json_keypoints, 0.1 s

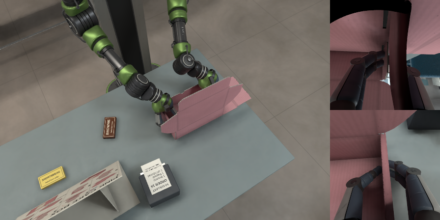R 558 -127 29, 68 -11 -72, -10 -99 7, 7, tips 0 -13 145, 12 11 148, -12 11 146. L 579 109 36, 73 -2 -68, 7 100 5, 0, tips 0 8 145, 12 -7 146, -12 -8 147. Base. Camera 944 -358 1004, -42 23 -87, 55 83 -4
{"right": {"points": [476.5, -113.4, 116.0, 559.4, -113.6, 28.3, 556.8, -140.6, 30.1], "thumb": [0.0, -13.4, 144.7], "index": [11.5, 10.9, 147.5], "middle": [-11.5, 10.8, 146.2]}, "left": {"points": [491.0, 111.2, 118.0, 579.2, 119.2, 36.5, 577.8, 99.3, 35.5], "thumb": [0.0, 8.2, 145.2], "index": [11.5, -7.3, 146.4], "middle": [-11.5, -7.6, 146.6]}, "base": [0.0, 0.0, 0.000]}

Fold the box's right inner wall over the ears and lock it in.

{"right": {"points": [474.3, -114.8, 104.1, 557.7, -116.2, 17.2, 556.1, -136.1, 18.3], "thumb": [0.0, -10.4, 143.7], "index": [11.5, 4.3, 144.7], "middle": [-11.5, 8.1, 145.4]}, "left": {"points": [490.1, 112.5, 111.1, 579.1, 120.5, 30.4, 577.7, 100.6, 29.3], "thumb": [0.0, -0.8, 141.2], "index": [11.5, 0.3, 143.3], "middle": [-11.5, 0.3, 143.3]}, "base": [0.0, 0.1, 0.001]}
